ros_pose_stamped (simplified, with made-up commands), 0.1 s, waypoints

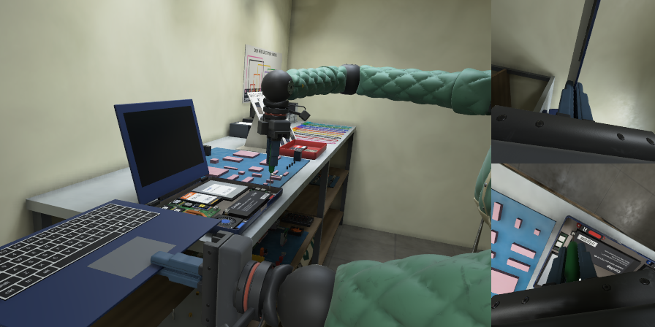R 695 11 109, 0 -1 -100, -66 75 -1, 17. L 654 613 89, 100 0 0, 0 0 100, 3. Base. Camera 392 999 343, 35 -91 -23, -93 -37 6
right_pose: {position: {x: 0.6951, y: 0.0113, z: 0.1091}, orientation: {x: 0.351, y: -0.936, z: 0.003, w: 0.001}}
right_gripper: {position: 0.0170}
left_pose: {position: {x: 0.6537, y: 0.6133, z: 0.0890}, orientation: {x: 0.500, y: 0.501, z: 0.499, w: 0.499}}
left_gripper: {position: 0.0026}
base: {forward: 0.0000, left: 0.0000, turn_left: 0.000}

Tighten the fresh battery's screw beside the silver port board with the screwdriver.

right_pose: {position: {x: 0.6960, y: 0.0110, z: 0.1084}, orientation: {x: 0.722, y: -0.692, z: 0.001, w: 0.000}}
right_gripper: {position: 0.0000}
left_pose: {position: {x: 0.6541, y: 0.6134, z: 0.0892}, orientation: {x: 0.502, y: 0.497, z: 0.501, w: 0.500}}
left_gripper: {position: 0.0000}
base: {forward: 0.0000, left: 0.0000, turn_left: 0.001}
